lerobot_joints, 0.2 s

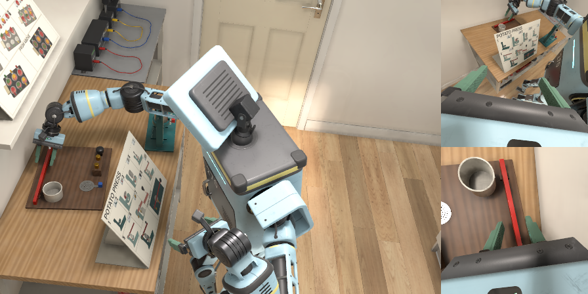R joints 90 52 -88 46 -68 61 -85, 617 -498 81, 37 29 -88, 90 -36 26, 46. L joints 75 67 -11 121 -51 91 -8, 308 254 445, 16 -76 -63, -97 -25 5, 110. Torso joints 501. Base. Camera 650 956 1533, -35 -63 -70, -91 40 10
{"right_j1.pos": 90.2, "right_j2.pos": 51.9, "right_j3.pos": -88.3, "right_j4.pos": 45.9, "right_j5.pos": -67.9, "right_j6.pos": 61.1, "right_j7.pos": -85.3, "right_grip.pos": 41, "left_j1.pos": 74.8, "left_j2.pos": 66.6, "left_j3.pos": -10.7, "left_j4.pos": 121.0, "left_j5.pos": -50.8, "left_j6.pos": 91.4, "left_j7.pos": -8.2, "left_grip.pos": 100, "t1.pos": 501.1, "forward.pos": 0.0, "left.pos": 0.0, "turn_left.pos": 0.0}

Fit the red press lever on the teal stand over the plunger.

{"right_j1.pos": 90.2, "right_j2.pos": 52.1, "right_j3.pos": -88.4, "right_j4.pos": 46.2, "right_j5.pos": -68.2, "right_j6.pos": 60.7, "right_j7.pos": -85.2, "right_grip.pos": 41, "left_j1.pos": 74.7, "left_j2.pos": 66.6, "left_j3.pos": -10.7, "left_j4.pos": 121.0, "left_j5.pos": -50.8, "left_j6.pos": 91.4, "left_j7.pos": -8.2, "left_grip.pos": 100, "t1.pos": 501.1, "forward.pos": 0.0, "left.pos": 0.0, "turn_left.pos": 0.0}
